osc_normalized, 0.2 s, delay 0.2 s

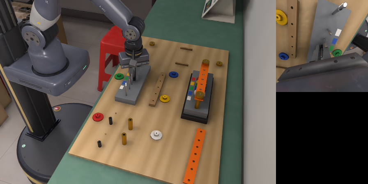R 450 52 853, 0 0 -100, -77 -64 0, 11. Base. Camera 773 -647 1521, -29 66 -70, 92 40 0

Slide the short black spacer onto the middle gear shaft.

[0.000, 0.000, 0.000, 0.000, 0.000, 0.000, 0.53, 0.000, 0.000, 0.000]
